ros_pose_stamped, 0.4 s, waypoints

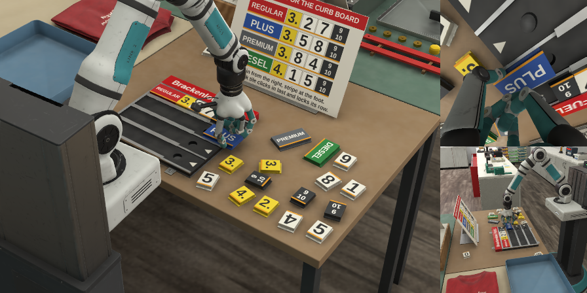R 523 -75 36, 0 -1 -100, 100 -7 0, 53, tips 0 -36 149, -20 7 93, 19 28 147, -21 27 147, 13 4 121. Base. Camera -823 -895 1280, 65 42 -63, 54 -84 0
pose: {position: {x: 0.5230, y: -0.0746, z: 0.0361}, orientation: {x: 0.730, y: 0.683, z: -0.004, w: 0.005}}
gripper: {position: 0.0530}
thumb: {thumb_x: 0.0000, thumb_y: -0.0365, thumb_z: 0.1493}
index: {index_x: -0.0201, index_y: 0.0066, index_z: 0.0928}
middle: {middle_x: 0.0185, middle_y: 0.0278, middle_z: 0.1474}
ring: {ring_x: -0.0206, ring_y: 0.0266, ring_z: 0.1474}
little: {little_x: 0.0127, little_y: 0.0044, little_z: 0.1209}
base: {forward: 0.0000, left: 0.0000, turn_left: 0.000}

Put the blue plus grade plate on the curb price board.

pose: {position: {x: 0.5220, y: -0.0745, z: 0.0363}, orientation: {x: 0.729, y: 0.684, z: -0.004, w: 0.005}}
gripper: {position: 0.0625}
thumb: {thumb_x: 0.0000, thumb_y: -0.0415, thumb_z: 0.1473}
index: {index_x: -0.0201, index_y: 0.0063, index_z: 0.0933}
middle: {middle_x: 0.0216, middle_y: 0.0311, middle_z: 0.1463}
ring: {ring_x: -0.0228, ring_y: 0.0298, ring_z: 0.1463}
little: {little_x: 0.0145, little_y: 0.0048, little_z: 0.1190}
base: {forward: -0.0001, left: 0.0000, turn_left: 0.000}
